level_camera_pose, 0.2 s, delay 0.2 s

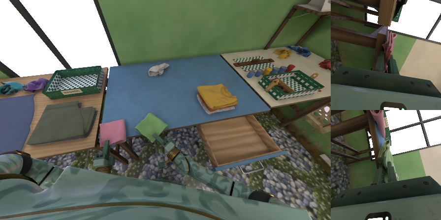R -56 581 237, -72 1 69, 1 -100 1, 10. L -307 583 198, -15 3 99, 0 -100 3, 10. Base. Head 9 54. Camera 1370, 0 81 58, 100 0 0
R486645309428501569501400501010 L423646300485503599500400503010 B500500500 E500500

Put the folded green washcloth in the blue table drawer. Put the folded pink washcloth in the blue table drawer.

R488639308428503570499400503005 L423646300485503599500400503006
